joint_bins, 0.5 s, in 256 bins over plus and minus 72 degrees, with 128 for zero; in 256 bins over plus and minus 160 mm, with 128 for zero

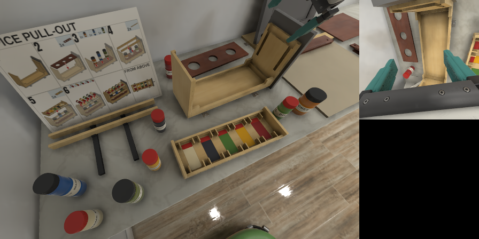R joints 86 89 -70 103 -94 86 101, 773 -252 284, 42 0 -91, -91 -8 -42, 94. Torso joints 379. Base. Head -24 60. Camera 503 168 483, 46 -20 -87, -41 -91 0

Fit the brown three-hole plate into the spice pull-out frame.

90 129 112 76 126 133 114 142 128 128 128 128 128 128
